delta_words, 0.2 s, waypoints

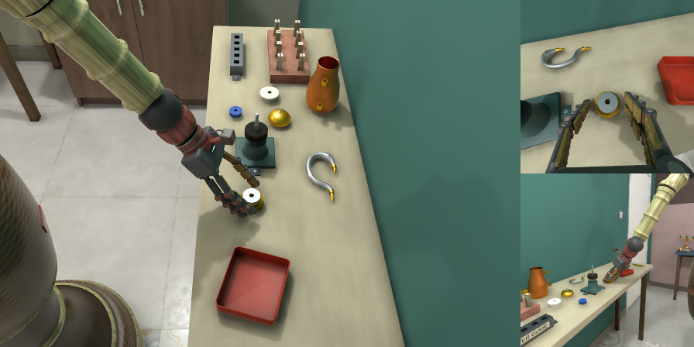R 4 769 562, 61 78 -13, -20 0 -98, 70. Camera 799, 3 78 63, 100 -4 0

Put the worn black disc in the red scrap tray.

R up 15 tipaway 0
